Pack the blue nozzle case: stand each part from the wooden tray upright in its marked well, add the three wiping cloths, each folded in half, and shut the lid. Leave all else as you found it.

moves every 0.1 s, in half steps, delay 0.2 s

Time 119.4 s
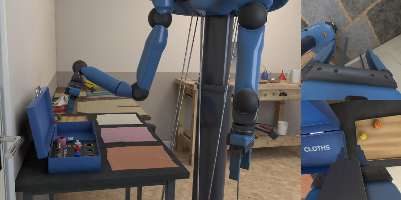C511 R398592635477597493472500596033e487561629 L573602479500600500444500417094e596563553

R424512556
R436526544
R452540530
R474548514
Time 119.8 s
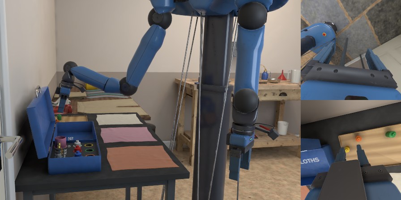C511 R383595649477597493477501597036e472555636 L573602479500600500444500417094e596563553

R490550504
R500544498
R502534498
R500522498
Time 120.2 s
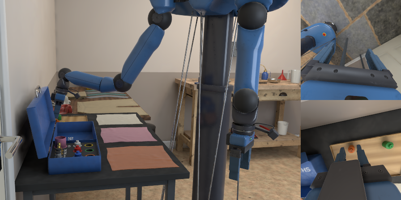C511 R376605654477597494477501597036e467552638 L573602479500600500444500417094e596563553

R500514498
hold
hold
hold
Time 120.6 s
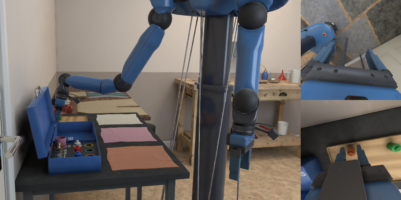C511 R376611654476597494476501597036e467552638 L573602479500600500444500417094e596563553

hold
R500500500500500500495
hold
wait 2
R500498500500500500495
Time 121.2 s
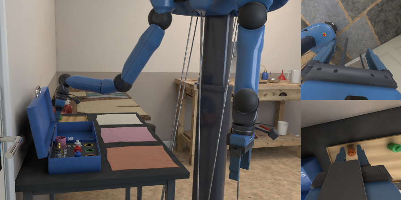C511 R376611654476597494476500597036e467552638 L573602479500600500444500417094e596563553

hold
R500500500500500500495
hold
R500500500500500500495
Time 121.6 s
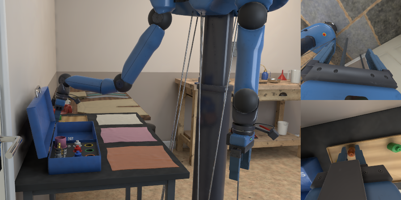C511 R376611654476597494476500597023e467552638 L573602479500600500444500417094e596563553

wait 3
R500490500
R500476500
R500460500
R504446499
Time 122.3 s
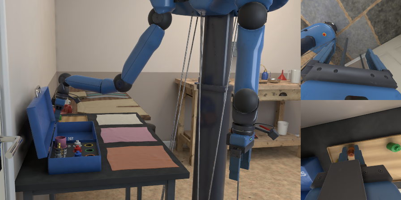C511 R376609654476597494476500597023e467552638 L573602479500600500444500417094e596563553

R515432490
R529428477
R550448458
R568472441
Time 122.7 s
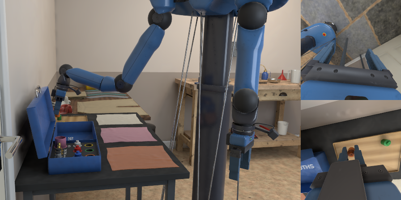C511 R378596652476597494477500597023e468553637 L573602479500600500444500417094e596563553

R572488428
R569494420
R559498414
R553500409
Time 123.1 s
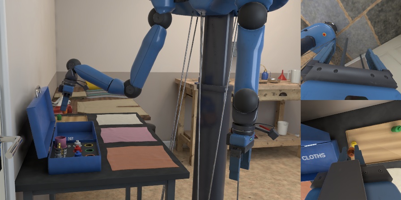C511 R392590638476597494477500597023e479558632 L573602479500600500444500417094e596563553

R548502407
R546502406500500500500
R546500406
R546500406
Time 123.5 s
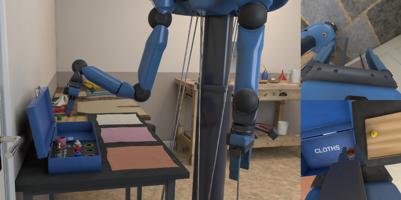C511 R403590618476597494477500597023e491562626 L573602479500600500444500417094e596563553

R546500408
R546500408
R544500406
R544502406
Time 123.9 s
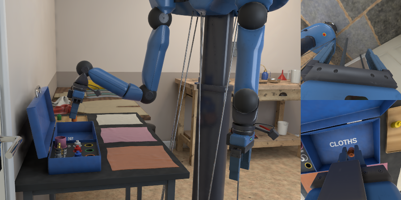C511 R414590597476597495477499597023e498563623 L573602479500600500444500417094e596563553

R544502406
R546500406
R546500406
R544500406
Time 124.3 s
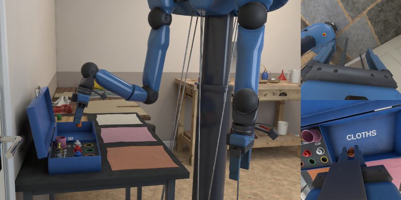C511 R423590576476597495477499597023e500563620 L573602479500600500444500417094e596563553

R544500408
R546500406
R544500406
R542500404
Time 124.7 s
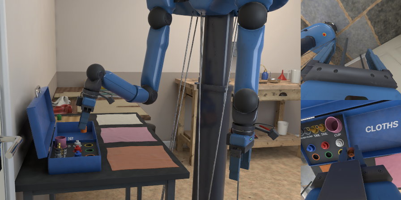C511 R433590555476597495477499597023e499563614 L573602479500600500444500417094e596563553

R536502407
R532502410
R527504417
R521508426
